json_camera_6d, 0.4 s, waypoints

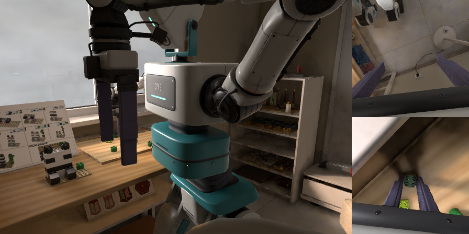R -367 106 1546, 0 98 22, 99 3 -12, 30. L -109 51 465, 0 98 22, 49 19 -85, 128. Base. Camera 467, 0 -98 -22
{"right": {"position": [-0.367, 0.106, 1.546], "rotation": [0.127, -0.213, 0.969, 0.992, 0.027, -0.124], "gripper": 0.030}, "left": {"position": [-0.109, 0.051, 0.465], "rotation": [0.874, -0.104, 0.474, 0.485, 0.191, -0.853], "gripper": 0.128}, "base": [0.000, 0.000, 0.000]}

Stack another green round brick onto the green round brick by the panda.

{"right": {"position": [-0.368, 0.089, 1.532], "rotation": [0.106, -0.214, 0.971, 0.994, 0.023, -0.103], "gripper": 0.020}, "left": {"position": [-0.109, 0.051, 0.465], "rotation": [0.875, -0.104, 0.474, 0.485, 0.191, -0.853], "gripper": 0.128}, "base": [0.000, 0.000, 0.000]}
